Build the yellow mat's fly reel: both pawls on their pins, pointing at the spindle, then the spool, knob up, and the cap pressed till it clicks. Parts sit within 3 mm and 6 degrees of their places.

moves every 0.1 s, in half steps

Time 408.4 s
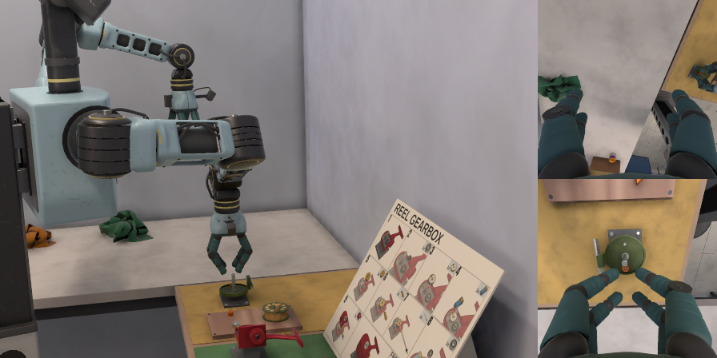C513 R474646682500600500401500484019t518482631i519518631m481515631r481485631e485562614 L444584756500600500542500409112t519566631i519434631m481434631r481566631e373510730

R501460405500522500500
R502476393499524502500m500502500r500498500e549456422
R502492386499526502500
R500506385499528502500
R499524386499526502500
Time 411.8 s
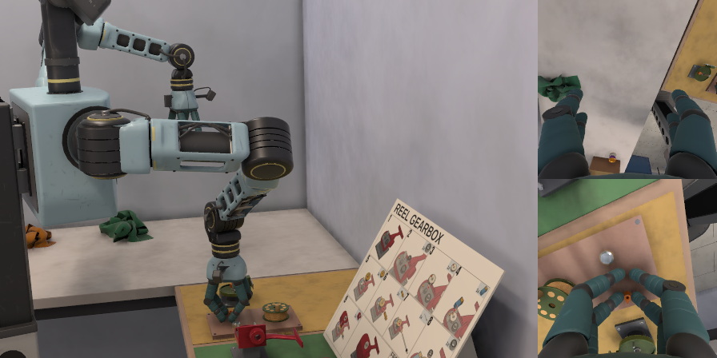C513 R475661643500600500401500517005t519489631i519511631m481513631r481487631e498560586 L444584756500600500542500409112t519566631i519434631m481434631r481566631e373510731

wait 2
R498498499i500501500r500502500
R500488507500496500500m500498500
R502476518500490500500e498482513
R507458540500482500500
R508448560500472500500m500498499r500502499
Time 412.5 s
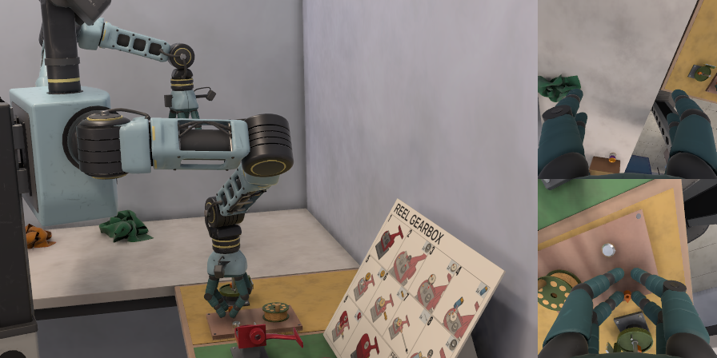C513 R475658646500600500401500513007t519488631i519512631m481513632r481487632e498558587 L444584756500600500542500409112t519566631i519434631m481434631r481566631e373510731

R508450578500466500500m500497499
R510458586500462500500
R511476582500464500500m500497499r500503499
R508492570500468500500m500497498
R506506552503476499500
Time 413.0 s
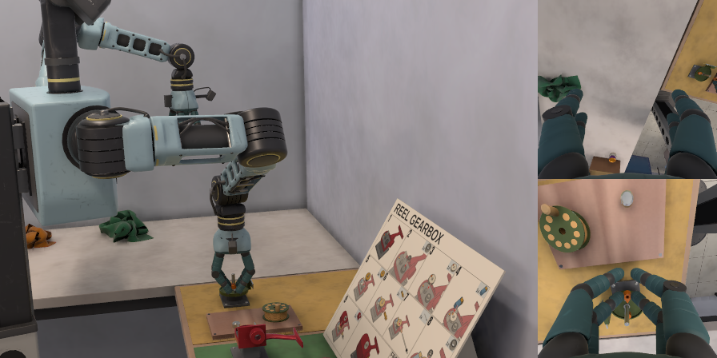C513 R477651661500600499401499489007t519488631i519512631m481512632r481487631e495557597 L444584756500600500542500409112t519566631i519434631m481434631r481566631e373510731

R504512537503482499500
R503512521
R501510510
hold
hold
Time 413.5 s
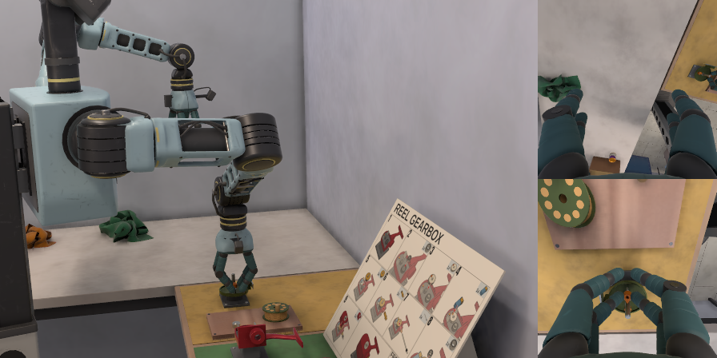C513 R478653666500600500402500482007t519488631i519512631m481512631r481487631e493560601 L444584756500600500542500409112t519566631i519434631m481434631r481566631e373510731

Rr500504498
hold
hold
hold
hold
